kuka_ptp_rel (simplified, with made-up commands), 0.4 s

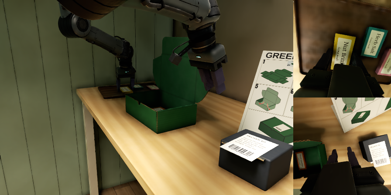R joints -13 31 -21 117 -28 -68 59, 380 -205 174, 41 2 -91, 6 -100 0, 34. L joints 1 -1 29 74 25 -66 30, 356 476 23, 2 17 -98, 99 -12 0, 67. Torso joints 631. Base. Camera -70 -688 322, 42 87 -28, 90 -43 0

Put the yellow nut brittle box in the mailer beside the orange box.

L: GRIP(61.0)
